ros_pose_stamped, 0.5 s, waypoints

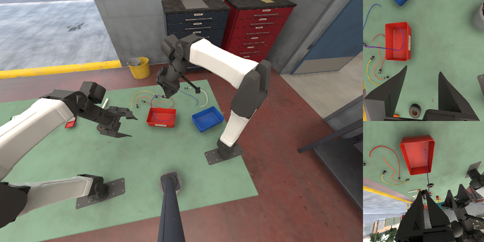R 346 -91 203, 11 59 -80, -97 23 4, 11. L 251 101 157, 9 -40 -91, -82 49 -30, 75. Camera -92 -21 634, 54 -17 -83, -30 -96 0
right_pose: {position: {x: 0.3457, y: -0.0910, z: 0.2025}, orientation: {x: -0.582, y: 0.750, z: 0.209, w: 0.234}}
right_gripper: {position: 0.0106}
left_pose: {position: {x: 0.2506, y: 0.1011, z: 0.1571}, orientation: {x: 0.460, y: -0.862, z: 0.204, w: 0.057}}
left_gripper: {position: 0.0750}

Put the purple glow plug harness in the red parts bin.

right_pose: {position: {x: 0.3391, y: -0.0907, z: 0.0827}, orientation: {x: -0.510, y: 0.847, z: 0.095, w: 0.115}}
right_gripper: {position: 0.0004}
